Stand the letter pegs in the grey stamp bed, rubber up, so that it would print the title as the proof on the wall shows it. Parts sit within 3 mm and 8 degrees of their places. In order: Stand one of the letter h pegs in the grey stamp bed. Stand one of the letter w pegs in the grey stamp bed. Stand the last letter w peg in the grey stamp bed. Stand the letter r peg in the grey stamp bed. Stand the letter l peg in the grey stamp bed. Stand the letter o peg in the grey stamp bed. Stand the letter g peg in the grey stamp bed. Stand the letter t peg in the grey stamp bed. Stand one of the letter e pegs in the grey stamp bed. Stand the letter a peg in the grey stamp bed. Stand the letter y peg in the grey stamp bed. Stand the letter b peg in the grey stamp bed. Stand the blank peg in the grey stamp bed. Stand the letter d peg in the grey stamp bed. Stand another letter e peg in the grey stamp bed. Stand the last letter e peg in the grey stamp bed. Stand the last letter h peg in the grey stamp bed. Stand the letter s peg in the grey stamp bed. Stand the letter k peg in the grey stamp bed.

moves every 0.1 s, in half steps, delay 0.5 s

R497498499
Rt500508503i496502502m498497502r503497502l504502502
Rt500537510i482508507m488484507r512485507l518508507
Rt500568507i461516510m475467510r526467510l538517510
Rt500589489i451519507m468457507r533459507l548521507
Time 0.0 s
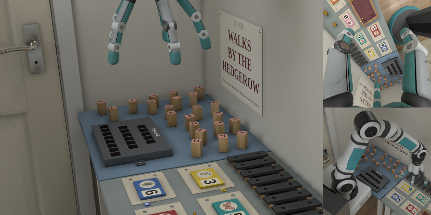C520 R497555482500600500462500593159t500410647i585472647m553573647r447573647l415472647e421425498

Rt500575476i455517502m472462502r530463502l544519501
Rt500543479i473510499m483476499r518477499l527511499
Ri491504499m495493499r505493499l507503500
Rt500505496i501500500r501498499l502501499
Rt500496503i495500492m495492491r505492491l506500491
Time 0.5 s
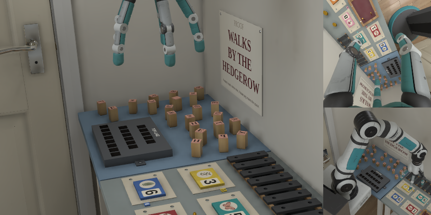C520 R497555482500600500462500593115t500447657i569480653m542558653r458559653l431480653e421425498

Rt500488508i493499474m496494474r502494475l508498475
Rt500483510i495498458m500500458r497499458l502495459
Rt500485509i506496463m503505465r495505464l495494466
Rt500489507m502506479r498506476l493495479
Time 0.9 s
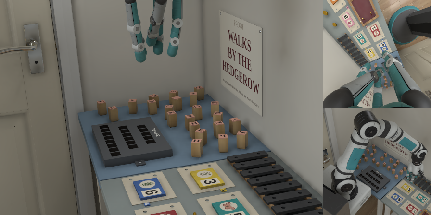C520 R497555482500600500462500593036t500520635i528495656m516523656r486524656l470497656e421425498

Rt500493504m502503491r498504494
Ri503498497m502503496r499502497l497499497
Rt500495502m500500499r500499499l498500498
Rt500486505m496495502r504495502
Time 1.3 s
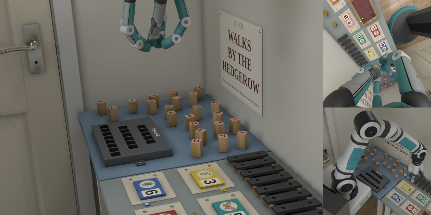C520 R497555482500600500462500593022t500516637i517496630m513515632r487516633l482496631e421425498

Rt500486504r504495502l500500499
Rt500486504m496495502r504495502
Rt500486503m496494502r504494502
Rt500486502m496494501r504494501
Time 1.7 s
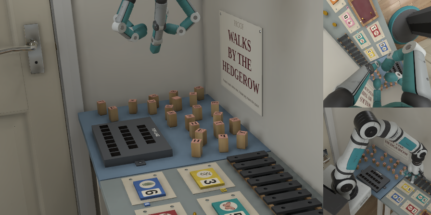C520 R497555482500600500462500593020t500501646i525492609m515520609r485521610l475492610e421425498

Rt500486502m496494501r504494501
Rt500486501m496494501r504494501
Rt500486500m495494501r504494501
Rt500491499m495495500r505495501
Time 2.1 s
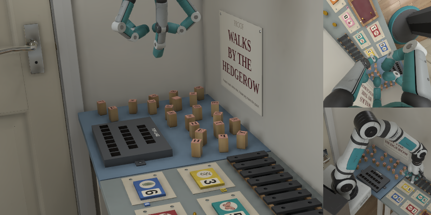C520 R497555482500600500462500593020t500487651i526491608m511516611r488517612l474492608e421425498

Rt500498498m494495500r505495500
Rt500503498m494496500r506495500
Rt500506497m493496500r506495500
Rt500506497m494498501r507496500
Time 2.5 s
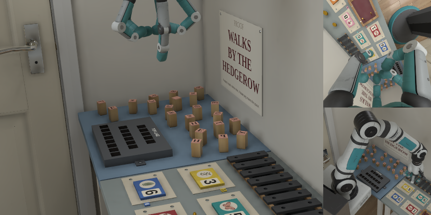C520 R497555482500600500462500593022t500469654i526491608m508509614r492510614l474492608e421425498

Rt500506497m494499502r507497501
Rt500506496m495500503r506498501
R497498499t500506496m495501503r505499502
Rm496502504r504500503
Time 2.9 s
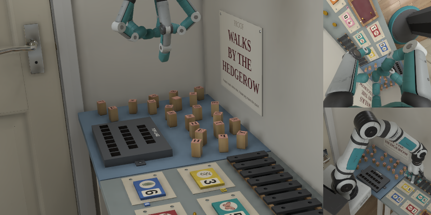C520 R497555482500600500462500593020t500462652i526491608m506503618r493505618l474492608e421425498

Rm497503504r504500503
Rm497503504r503501503
Rm498503504r502501503
Rt500499501m498503504r502501504
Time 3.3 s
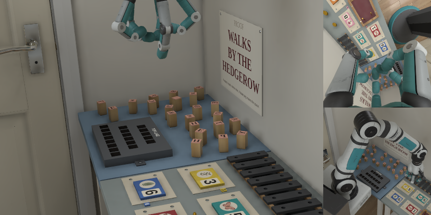C520 R497555482500600500462500593013t500470647i526491608m506501624r494503624l474492608e421425498

R497504499m498503504r502501503e500506500
R497516499m499503504r501501504e500518500
R497528499m500503504r500502504e500530500
R499536498m500503504r500502504e500538500
R499544498m500503504r499503504e502542499
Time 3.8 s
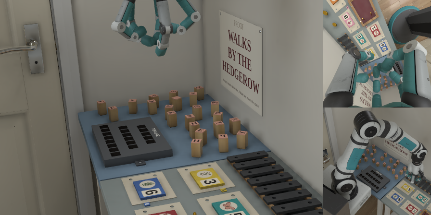C520 R497555482500600500462500593012t500474645i526491608m506504632r494505632l474492608e421425498

R497550499m501503504r499503504e506544499
R497546499m502503504r498503504e504542500
R497540499m502503504r498503504e500540500
R497538499m502503503r498503503e498540501
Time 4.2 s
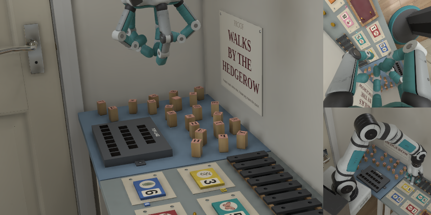C520 R497559482500600500462500593017t500473646i526491608m507508639r493508639l474492608e421429498

R497538499t500499501e500540500
R499536498t500498501e500540500
R499538498e500540500
R497536499e498540501
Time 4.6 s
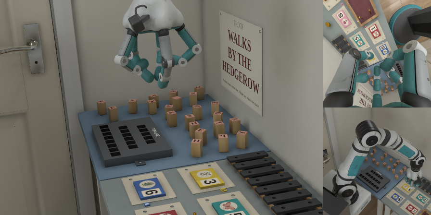C520 R497570482500600500462500593023t500473646i526491608m509512644r491512644l474492608e422438497

R497538499e498540501
R498538501e500540500
R500538500e500540500
R499538498e500540500
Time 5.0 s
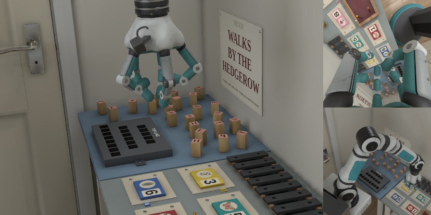C520 R497579482500600500462500593027t500472647i526491608m511514646r490514646l474492608e422447497

R497540499e500540500
R497538499e498540501
R497538499e498540501
R499536498e498540501
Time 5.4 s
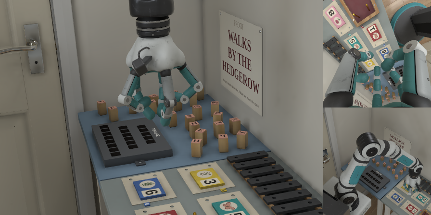C520 R496588482500600500462500593027t500472647i526491608m511514646r490514646l474492608e422456497

R499528498e494538501
R498518501e492528502
hold
hold
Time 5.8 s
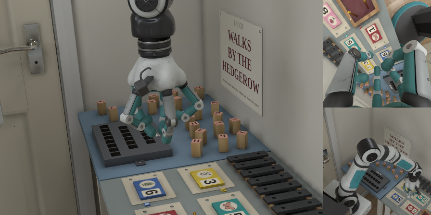C520 R496597482500600500462500593027t500472647i526491608m511514646r490514646l474492608e422465497

R499500498
hold
hold
R502500511500504500500
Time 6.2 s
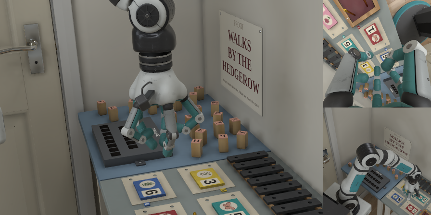C520 R496602482500600500462500593027t500472647i526491608m511514646r490514646l474492608e421473498

R507498528500508500500
R518498562500518500500
R528500595500528500500
R535500614500536500500
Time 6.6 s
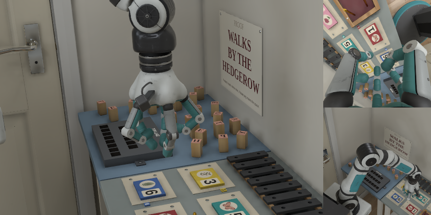C520 R497602482500600500462500593027t500472647i526491608m511514646r490514646l474492608e421473498

R537498622502538499500
R537500622502538499500
R537504622502538499500
R537518622502538499500
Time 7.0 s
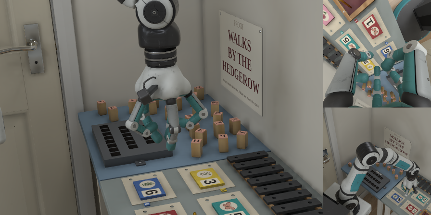C520 R500602492500600500472500596027t500472647i526491608m511514646r490514646l474492608e422473500

R537536618502536499500
R529550597502530499500
R520558569502522499500
R511560535502512499500
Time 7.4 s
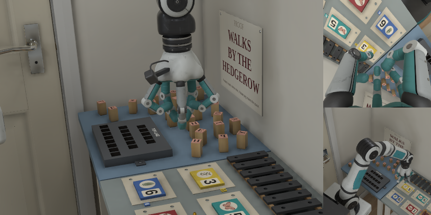C520 R508603519500600499500501600027t500472647i526491608m511514646r490514646l474492608e428476508

R503558510
R499540498502502499500
R498522497
R499508498
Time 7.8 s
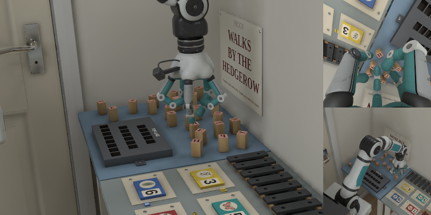C520 R515611542500600499525501597027t500472647i526491608m511514646r490514646l474492608e438484519

R499502498
hold
hold
hold
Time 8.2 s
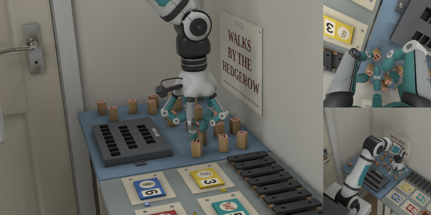C520 R516622545500600500529500596027t500472647i526491608m511514646r490514646l474492608e445490523

hold
R500498496
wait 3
R498508501
R497516502
R496524500
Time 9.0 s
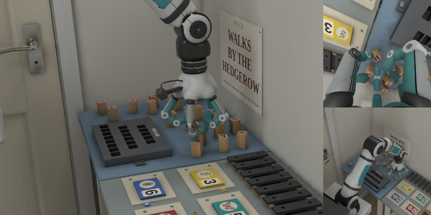C520 R517623545500600500529500596027t500472647i526491608m511514646r490514646l474492608e445490523

R497528499
R499524498
R499516498
hold
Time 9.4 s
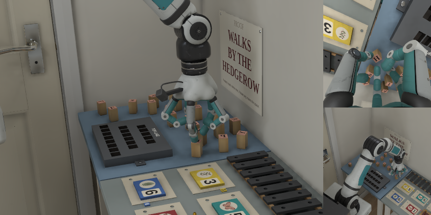C520 R516624545500600500529500596027t500472647i526491608m511514646r490514646l474492608e446491523

hold
R499498498
hold
Rt500506500m496495500r504495500
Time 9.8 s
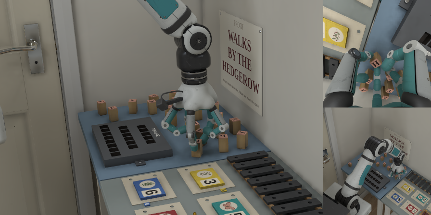C520 R516629546500600500529500596027t500472647i526491608m511514646r490514646l474492608e448494524

hold
Rm497496500r503496500
Rt500503500m498497500
Rt500504499m498496499r502496499
Rt500506498m497495498r502495499
Rt500507497m497494497r503494498
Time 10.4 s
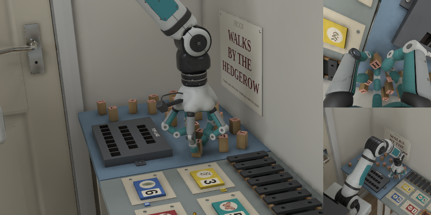C520 R516630546500600500529500596025t500473647i526491608m510514647r490514646l474492608e449494524

Rt500508496m497493496r503493497
Rt500509495r503493496
Rt500510494m497493495r503493495
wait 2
R499488498
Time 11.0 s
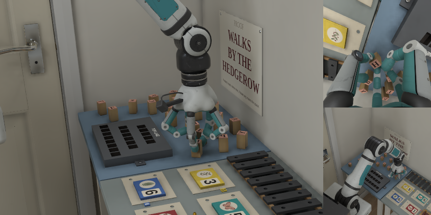C520 R516630546500600500529500596017t500476647i526491608m507510647r493510648l474492608e449494524

R495472499
R480450498500510500500
R458438495500526500500
R423450492500548500500
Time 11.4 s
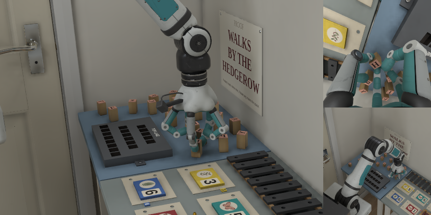C520 R516630546500600500529500596016t500477646i526491608m507510646r493510647l474492608e449494524

R393474491500566500500
R377490491501576502500
R374496491501578502500
R378498490501576502500
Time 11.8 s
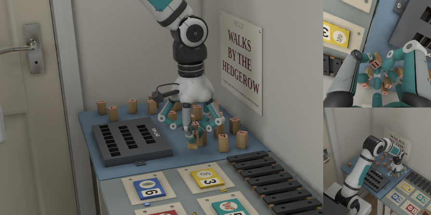C520 R513623545500600500534500594016t500477646i526491608m507510646r493510647l474492608e445490523

R390500490501570502500
R423500492501548502500
R459498494500526500500
R485498497
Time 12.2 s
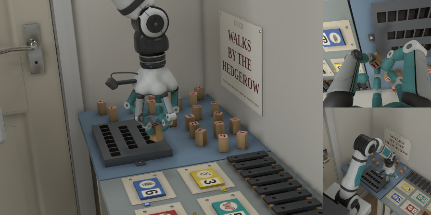C520 R490618544500600500575500566016t500477646i526491608m507510646r493510647l474492608e430479521

R496500498499502503500
hold
hold
R498504501
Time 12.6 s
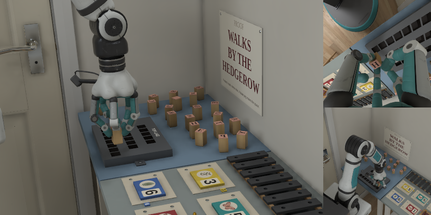C520 R470618542501600500596499528016t500477646i526491608m507510646r493510647l474492608e417472518

R499510503499502498500
R499518503
R498524501
R500526500
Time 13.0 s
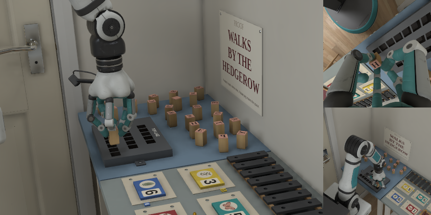C520 R469618542500600500597500525016t500477646i526491608m507510646r493510647l474492608e416472518

R499524498
R499520498
R498518497
R499514498
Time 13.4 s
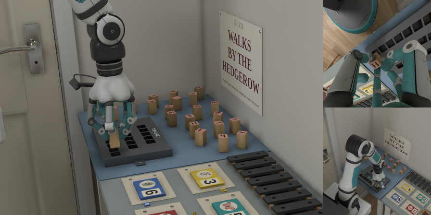C520 R469621543500600499597500524016t500477646i526491608m507510646r493510647l474492608e418473519

R499512498
hold
R499500498502500499500
hold
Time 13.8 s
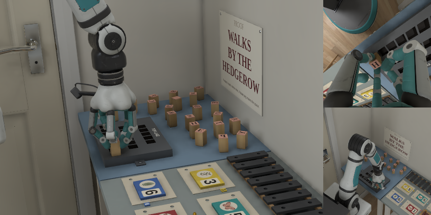C520 R469627543500600499597500524016t500477646i526491608m507510646r493510647l474492608e422475522

hold
Rt500494500m503504500r497504500
Rt500491500m504506500r496506500
Rt500489500m504506500r496506500
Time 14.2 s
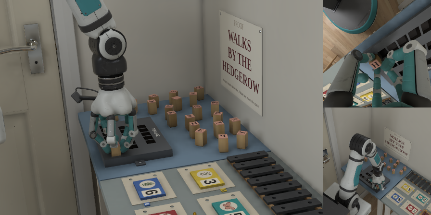C520 R469629543500600499597500525016t500477646i526491608m507510646r493510647l474492608e425477523

Rt500495500
Rt500502500m501501501r499501500
Rt500505500m500499500r500499500
Rm499499500
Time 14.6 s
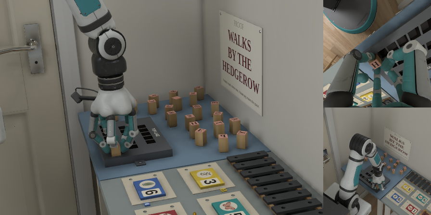C520 R469629543501600500597499525020t500474646i526491608m508511646r492511646l474492608e425476523

hold
hold
R498486497
R499474498
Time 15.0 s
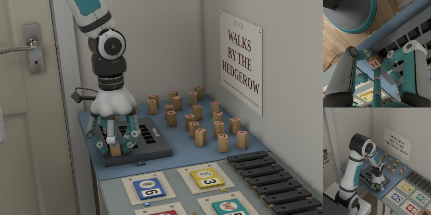C520 R469629543501600500597499524031t500469646i526491608m512516647r489516646l474492608e425476523

R499464498
R505462504
R527474521
R550490545
R575498568500498500500
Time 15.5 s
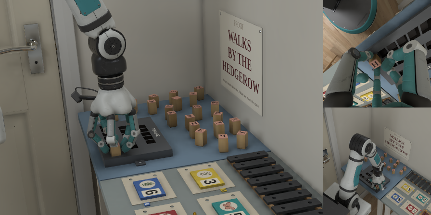C520 R469628543501600500597499525028t500471646i526491608m511515646r489515646l474492608e424476522

R592500581
R598500588500498500500
R598498588
R597498589502498499500
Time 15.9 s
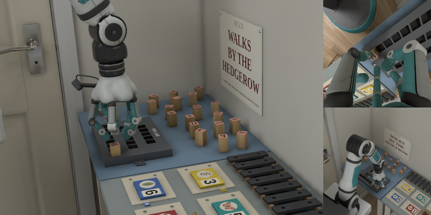C520 R471621546501600500597499525028t500471646i526491608m511515646r489515646l474492608e420474521

R595498586502498499500
R583502574
R564506557
R537506532
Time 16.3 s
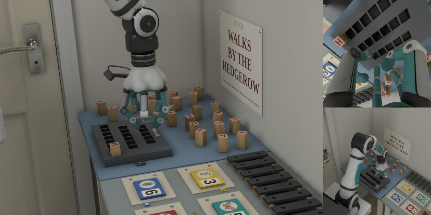C520 R490621563500600499597500526028t500471646i526491608m511515646r489515646l474492608e431482530

R513504511
hold
R499498498
hold
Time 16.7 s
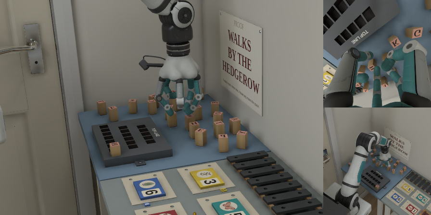C520 R510622582500600499596501527028t500471646i526491608m511515646r489515646l474492608e443495540

hold
R499508498
R499516498
R499524498
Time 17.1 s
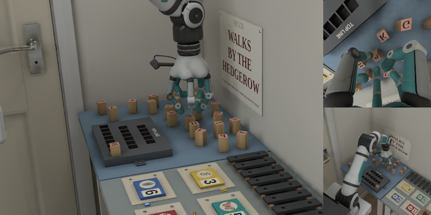C520 R515623586500600499596500527028t500471646i526491608m511515646r489515646l474492608e446500542

R500526500
R499522498
R499516498
hold
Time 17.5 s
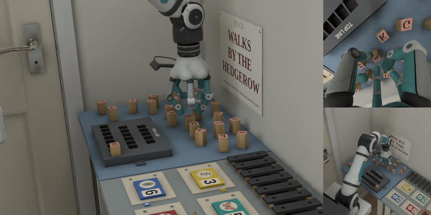C520 R515624586500600500596500527028t500471646i526491608m511515646r489515646l474492608e446500542

R499500498
hold
hold
Rt500506501m496494500r504495500
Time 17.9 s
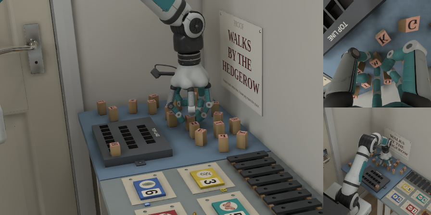C520 R516629587500600500596500527028t500471646i526491608m511515646r489515646l474492608e448503543

hold
Rt500505500m497496500r503496500
Rt500503499m499498500
Rt500505498m498497499r502496499
Rt500506498m498495498r503495499
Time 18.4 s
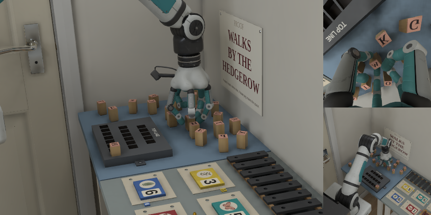C520 R515631587500600500596500527028t500472646i526491608m511515646r489515646l474492608e448504544

Rt500507497m497494497r504494498
Rt500508497m497493497r504493497
Rt500509496m497493496r504493496
Rt500511495m496493495r503493495
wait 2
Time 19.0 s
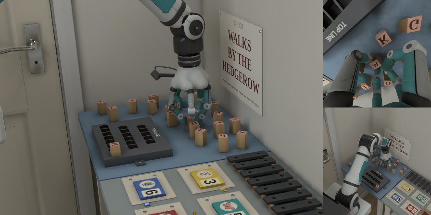C520 R516631587500600500596500527018t500476647i526491608m508511647r493511648l474492608e448504544

R501486497
R498472497501496502500
R489452497501486502500
R477440497500470500500
R460450498500444500500
